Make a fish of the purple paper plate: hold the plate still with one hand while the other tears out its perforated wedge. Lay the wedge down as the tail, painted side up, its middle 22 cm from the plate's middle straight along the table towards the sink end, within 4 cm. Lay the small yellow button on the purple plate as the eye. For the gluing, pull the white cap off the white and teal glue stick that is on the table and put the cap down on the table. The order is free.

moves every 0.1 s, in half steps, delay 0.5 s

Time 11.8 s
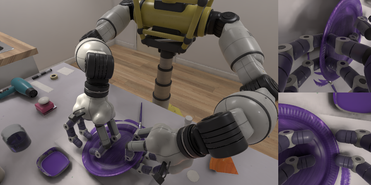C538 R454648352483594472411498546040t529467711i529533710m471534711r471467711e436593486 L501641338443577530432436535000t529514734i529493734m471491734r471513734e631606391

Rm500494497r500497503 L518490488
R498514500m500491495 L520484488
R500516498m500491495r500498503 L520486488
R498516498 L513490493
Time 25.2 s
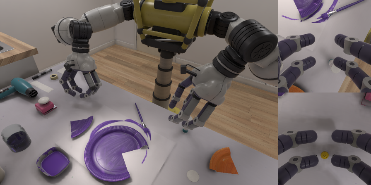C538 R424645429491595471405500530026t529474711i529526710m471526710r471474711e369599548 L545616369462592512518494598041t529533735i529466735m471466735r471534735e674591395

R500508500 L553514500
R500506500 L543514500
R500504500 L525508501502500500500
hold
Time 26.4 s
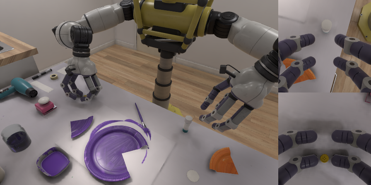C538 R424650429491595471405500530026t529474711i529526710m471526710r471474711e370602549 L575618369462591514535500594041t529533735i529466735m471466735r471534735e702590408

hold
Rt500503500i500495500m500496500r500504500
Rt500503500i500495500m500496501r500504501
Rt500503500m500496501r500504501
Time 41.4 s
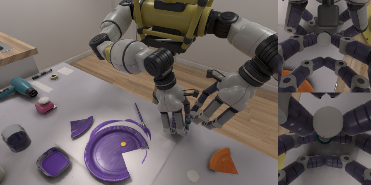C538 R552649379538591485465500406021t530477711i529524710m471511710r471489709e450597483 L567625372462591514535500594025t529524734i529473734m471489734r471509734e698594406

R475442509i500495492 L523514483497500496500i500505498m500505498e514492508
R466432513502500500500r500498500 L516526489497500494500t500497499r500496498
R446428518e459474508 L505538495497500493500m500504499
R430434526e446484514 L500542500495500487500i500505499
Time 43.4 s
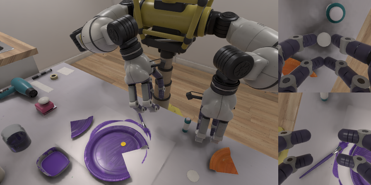C538 R520624391539591486465500406052t530461715i529539714m471538714r471461714e422589492 L576644366504600499535500594027t529524735i529472735m471488734r471510735e684587398

hold
hold
Lt500499500i500502499m500502499r500498499
Lt500501500i500500501m500501500r500499500
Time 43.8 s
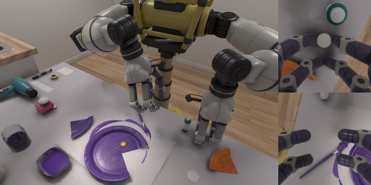C538 R520624391538591486465500406052t530461715i529539714m471538714r471461714e422589492 L576646366503600498535500594026t529524735i529472734m471488734r471510735e684587398

Lt500502500i500498500m500498500r500502500
Lt500504500i500496500m500496500r500504500
Lt500510500i500489500m500484500r500516500
Lt500514500i500485500m500480500r500522500
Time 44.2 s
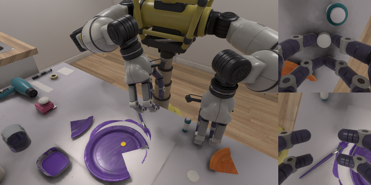C538 R520624391538591486465500406052t530461715i529539714m471538714r471461714e422589492 L576647366503600499535500594026t529524735i529472734m471488734r471510735e684588398

Lt500514500i500485500
Lt500510500i500489500
Lt500497500i500501500
Lt500496500i500509500
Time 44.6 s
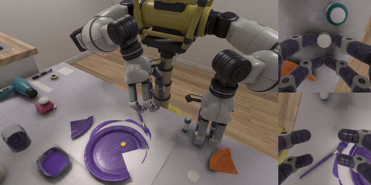C538 R520624391538591486465500406052t530461715i529539714m471538714r471461714e422589492 L576647366503600499535500594031t529527735i529470735m471485734r471513735e684588398

Lt500495500i500511500
Lt500496500i500505500
Lt500499500i500499500
Lt500497499i500503499m500504499r500496499
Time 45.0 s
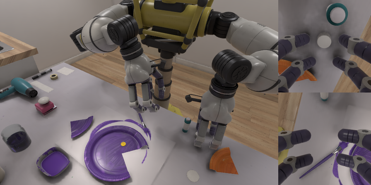C538 R520624391538591486465500406052t530461715i529539714m471538714r471461714e422589492 L576647366503600499535500594062t529543735i529455734m471467735r471533735e684588398

L500492500t500499499i500502499m500503499r500497499
L500474500t500502500i500499500m500498500r500502500
L502450500500500502500t500507500i500494500m500491500r500510500
L508430499503498506500t500508501i500492501m500489501r500511501e517456503
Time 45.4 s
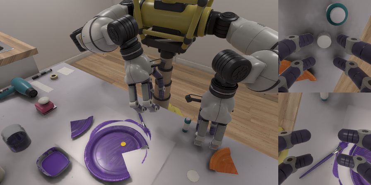C538 R520624391538591486465500406052t530461715i529539714m471538714r471461714e422589492 L576647366503600499535500594046t529536735i529464734m471466735r471533735e684588398

L517426495505494513500r500508500e541450515
L527434493506488523500r500504500e567464530
L533448492510486529500
L533462492510486531500
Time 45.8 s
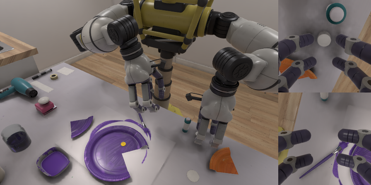C538 R520624391538591486465500406052t530461715i529539714m471538714r471461714e422589492 L576643366503600499535500594046t529536734i529464734m471467734r471532734e684587398

L529466492508488529500
L526470495506490523500
L522474496506492519500
L520480496505492517500
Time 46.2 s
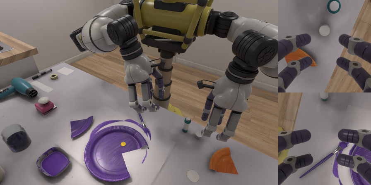C538 R519624391539591486465500406052t530461715i529539714m471538714r471461714e422589492 L579629366492600501529501596059t529543735i529458735m471458735r471542735e691579401

R500500500 L514486497505494513500
L506494499
hold
hold
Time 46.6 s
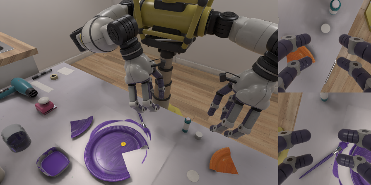C538 R520624391539591486465500406052t530461715i529539714m471538714r471461714e422589492 L584622364474596505521501598060t529543735i529457735m471458735r471543735e705578409

L502500500
hold
hold
hold
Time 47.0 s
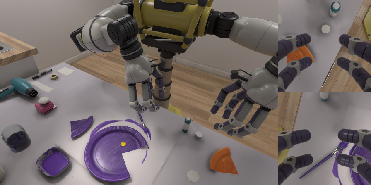C538 R519624391538591486465500406052t530461715i529539714m471538714r471461714e422589492 L586620364466594507518500598060t529543735i529457735m471458735r471543735e712578413

hold
hold
hold
hold
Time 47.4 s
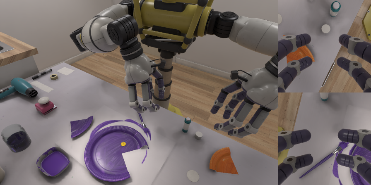C538 R520624391538591486465500406052t530461715i529539714m471538714r471461714e422589492 L586620364466594507518500598060t529543735i529457735m471458735r471543735e712578413

hold
hold
hold
hold
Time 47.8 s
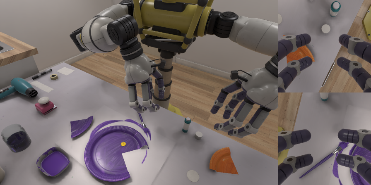C538 R519624391538591486465500406052t530461715i529539714m471538714r471461714e422589492 L586620364466594507518500598060t529543735i529457735m471458735r471543735e712578413

done
